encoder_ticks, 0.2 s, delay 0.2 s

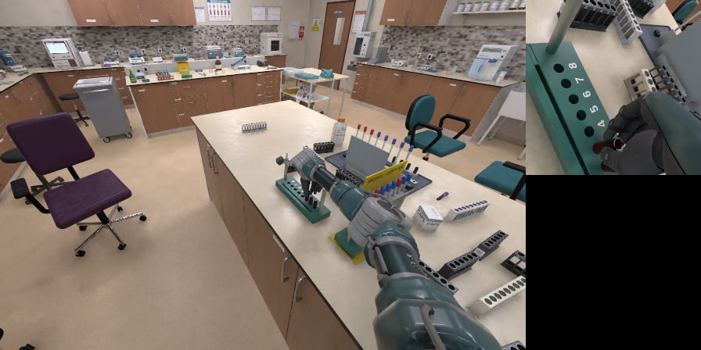R joints 60 47 -52 48 36 -72 58, 638 -535 73, -11 3 -99, 50 -86 -8, 6, tips 15 39 124, 22 59 123, 4 60 121, -12 68 122, -28 70 109. Torso joints 896. Base. Head -29 35. Camera 132 -48 654, 71 -39 -58, -48 -88 0
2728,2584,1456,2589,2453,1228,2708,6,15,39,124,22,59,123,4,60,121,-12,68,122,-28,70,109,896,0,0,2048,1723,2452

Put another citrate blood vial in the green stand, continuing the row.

2719,2577,1456,2574,2449,1244,2709,0,15,50,120,21,54,122,4,55,119,-12,69,122,-28,70,109,896,0,0,2048,1724,2450
